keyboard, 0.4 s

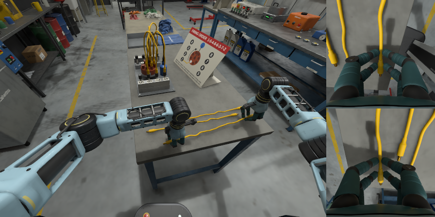R 464 551 420, 1 100 1, -32 0 95, 4, tips 18 -11 130, 19 9 129, -19 12 131, -19 -13 131. L 53 551 281, -1 100 -1, 32 0 -95, 4, tips 18 10 129, 19 -9 129, -19 -12 130, -19 12 130. Base. Head 0 49. Camera 590, 0 75 66, 100 0 0

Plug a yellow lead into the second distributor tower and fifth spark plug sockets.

R> a9 r66 w9 q3 l1 x4 L> d24 r45 w12 i1 e4 l3 x4
